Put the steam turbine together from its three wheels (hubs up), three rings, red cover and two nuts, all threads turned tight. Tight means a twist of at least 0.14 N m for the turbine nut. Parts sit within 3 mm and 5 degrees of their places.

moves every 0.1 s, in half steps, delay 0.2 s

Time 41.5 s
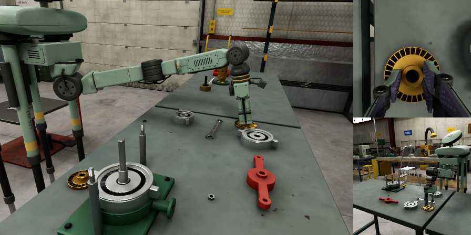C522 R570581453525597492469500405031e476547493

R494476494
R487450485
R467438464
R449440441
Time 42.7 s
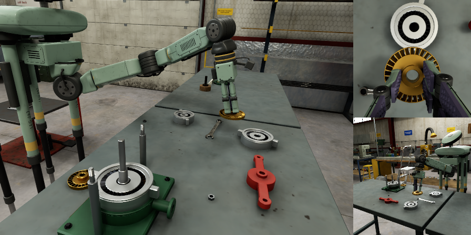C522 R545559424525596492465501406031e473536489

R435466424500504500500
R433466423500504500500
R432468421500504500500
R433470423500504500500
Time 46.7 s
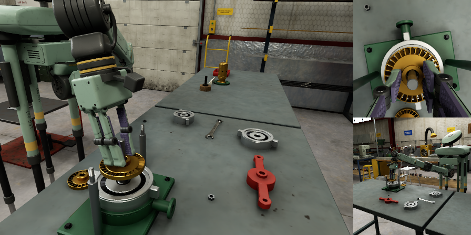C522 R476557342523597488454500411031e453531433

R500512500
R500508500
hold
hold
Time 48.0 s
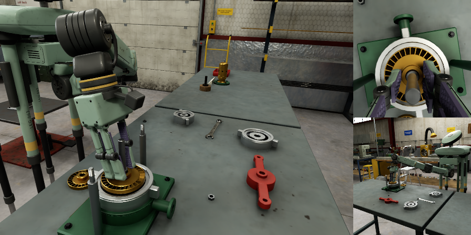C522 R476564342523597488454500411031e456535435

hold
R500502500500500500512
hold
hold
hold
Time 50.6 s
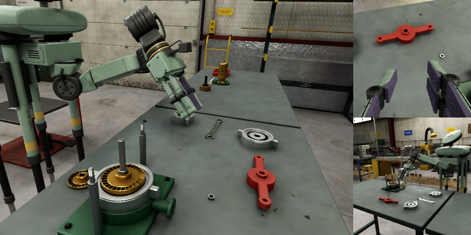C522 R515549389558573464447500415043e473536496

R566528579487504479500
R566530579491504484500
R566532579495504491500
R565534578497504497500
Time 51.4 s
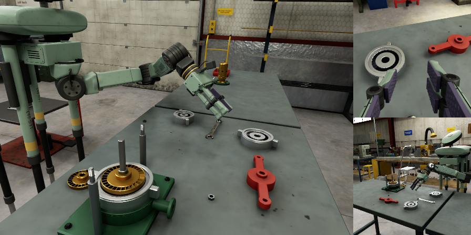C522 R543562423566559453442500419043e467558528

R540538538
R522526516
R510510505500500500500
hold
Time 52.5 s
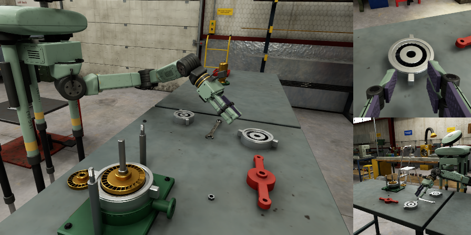C522 R552570432566559453441500419043e465564532

hold
R504522499500500500487
R508546498
R513552496
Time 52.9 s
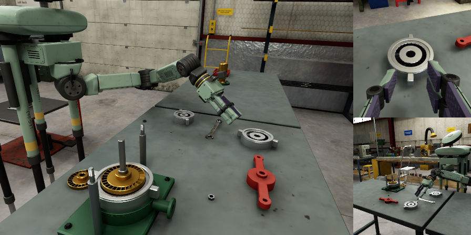C522 R552571431566559453441500419042e465565532

R516540493
R515528489
R514520491
R508510493
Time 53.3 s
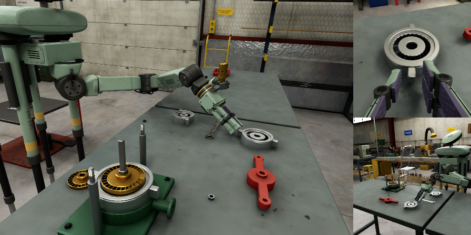C522 R555580430565559453441500419030e466570530

hold
R500500500
hold
hold
hold
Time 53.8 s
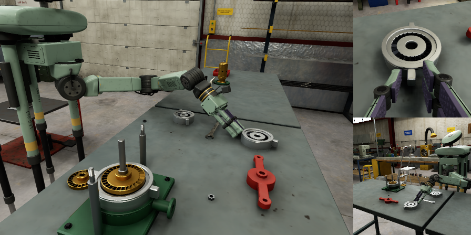C522 R556582429566559452441500419030e466571529

R500500500500500500470
hold
hold
hold
hold
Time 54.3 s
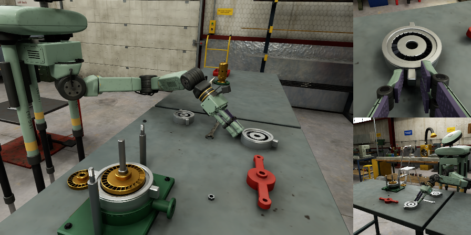C522 R556582429566559452441500419016e466571529

hold
hold
hold
R497486497
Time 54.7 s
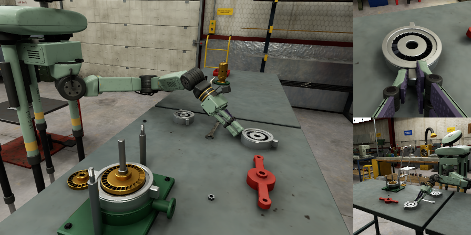C522 R556582429566559452441500419012e466571529

R491460492
R474438477499498498500
R448434458499496498500
R433440442499496498500
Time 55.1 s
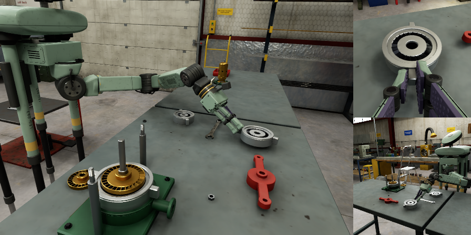C522 R554575427566559453442500419012e467566528

R426444436499494498500
R424452436499492498500
R421454433499492498500
R421456433500494500500
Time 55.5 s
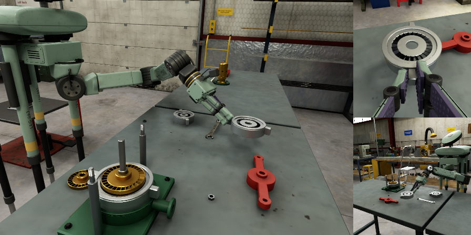C522 R538563414568559457446500416012e470557522

R421458433500494500500
R421460433497492499500
R421462431497492499500
R421464433500492500500
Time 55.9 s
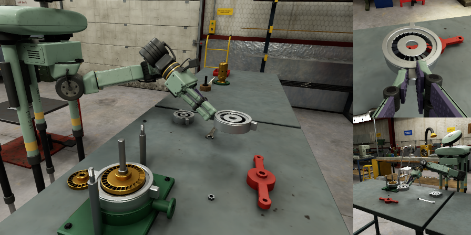C522 R522555400571559461451500413012e473547510

R421464431500492500500
R421464431499492498500
R421466431499492498500
R421468433499492498500
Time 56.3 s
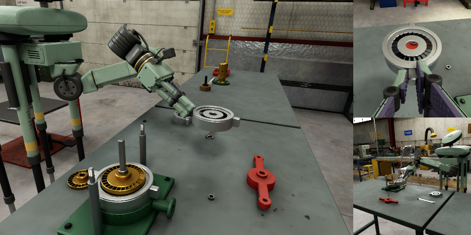C522 R504547385573559466457500410012e473537492

R421470431497494499500
R416470431497494499500
R416470431499492498500
R416472431499492498500
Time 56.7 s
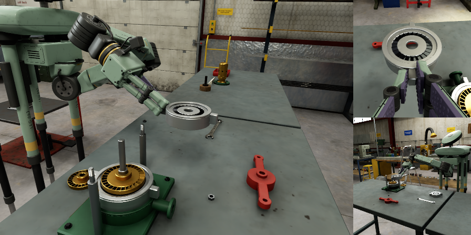C522 R487541371575559470462500407012e469528472

R416476429499494498500
R419482432497494499500
R421488431497496499500
R433502442499498498500
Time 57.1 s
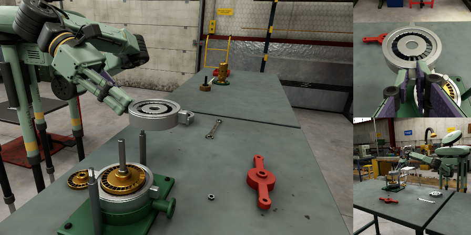C522 R470536356577559474468500405012e459522451

R456522462
R480528483
R494516496
hold
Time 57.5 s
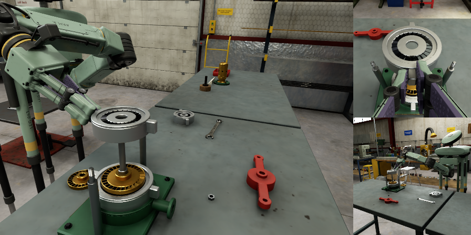C522 R460539347577558475469500405012e453521441

hold
R500508500500500500500
R500518500
R498534501500498500500
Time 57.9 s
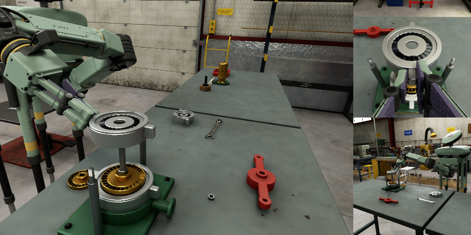C522 R459540347577559475469500405012e454522441

R498548501
R500564500
R500572500
R500564500
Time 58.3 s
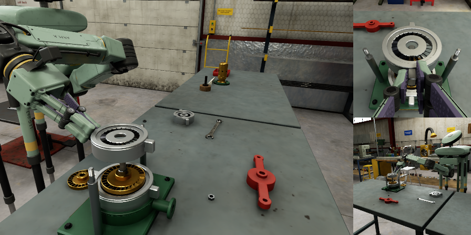C522 R459550347577559476470500405012e456527440

R500546500e511528496
R500526500
R501518502
hold
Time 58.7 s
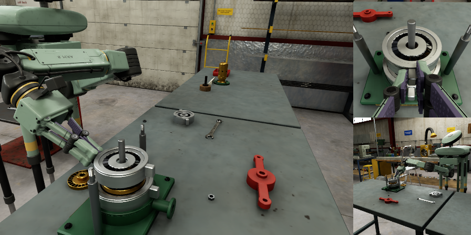C522 R459561347577559476470500405012e458532439

hold
hold
R497500499
R499504498
R500508500
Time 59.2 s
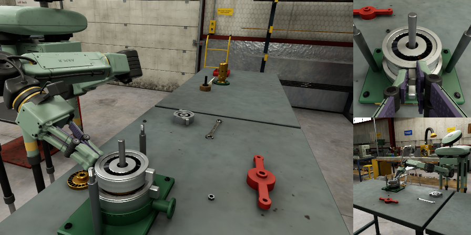C522 R459562347577559476470500405012e458533439

R500508500
R500508500
R500506500
R501504502
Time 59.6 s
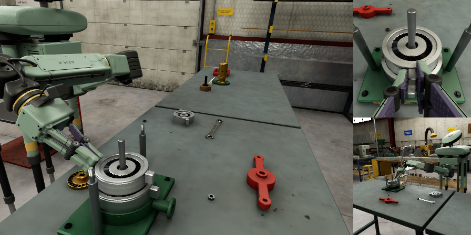C522 R459564347577559476470500405012e459534439

R501502502
hold
hold
R500500500500500500528
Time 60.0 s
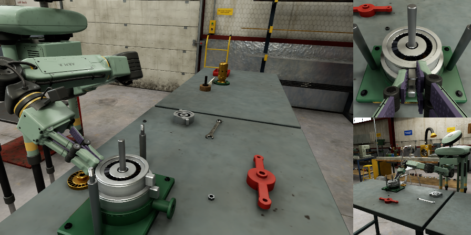C522 R459565347577559476470500405012e459534439

hold
hold
hold
hold
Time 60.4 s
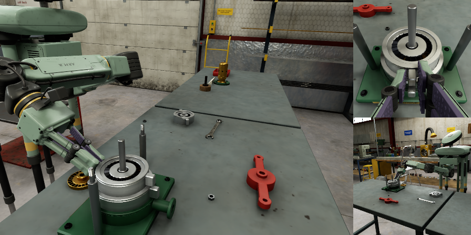C522 R459565347577559475470500405023e459534439

hold
R492490502
R479472507
R470470512502502508500
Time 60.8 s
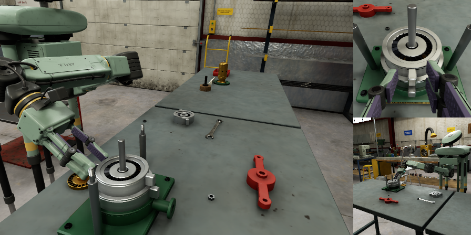C522 R459565347577559476470500405040e459534439

R471484520506502519500
R476500525509500529500
R482508523511500532500
R484512522511500534500e507496515
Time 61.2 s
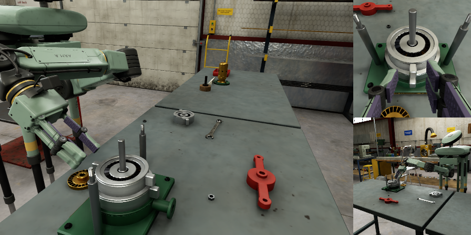C522 R454560350571566477469500405040e459532440

R486514521511500532500e506490517
R486512521511500532500e507496515
R484516522511500534500e507496515
R485518520511500534500e509500514
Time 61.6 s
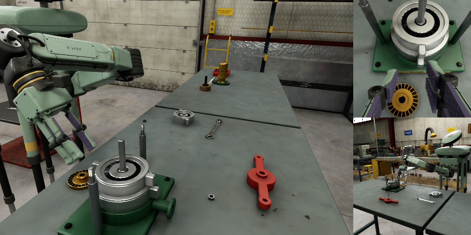C522 R450563355553583482469500405040e461532443

R487516519511500532500
R489520516509500529500e511516507
R490524514507500521500e506500513
R494520508504500511500e502492512
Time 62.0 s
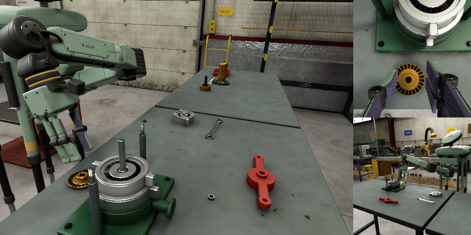C522 R447566359531594490469500405040e463534446

R497510505e500492506
Re500498500
hold
hold
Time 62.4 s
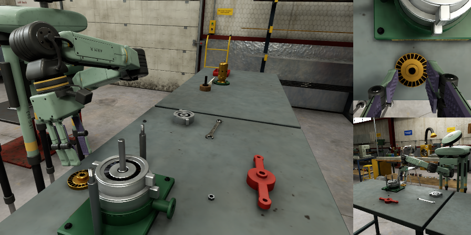C522 R446570361524597492469500405040e463532448

R501520497
R501538497
R502544499
R500538500
